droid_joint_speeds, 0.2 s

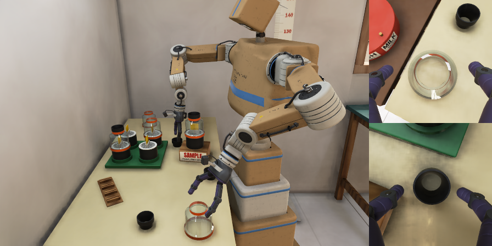R joints 92 29 -122 111 -59 -17 -101, 360 -229 821, 14 0 -99, 0 -100 0, 73, tips 0 -45 146, 0 45 147. L joints 89 73 -124 127 -29 -53 -140, 398 407 876, 63 13 -77, 20 -98 0, 105, tips 0 61 146, 0 -60 147. Torso joints 521. Base. Camera 566 1092 1431, -17 -91 -37, -98 20 -4

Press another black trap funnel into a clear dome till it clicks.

[0.00, 0.00, 0.00, 0.00, 0.00, 0.00, 0.00, 0.42, 0.000, 0.000, 0.000, 0.000, 0.000, 0.000, -0.01, 0.00, 0.00, 0.00, 0.02, 0.00, -0.02, 0.16, 0.000, 0.000, 0.000, 0.000, 0.000, 0.000, 0.000, 0.000, 0.000, 0.00]
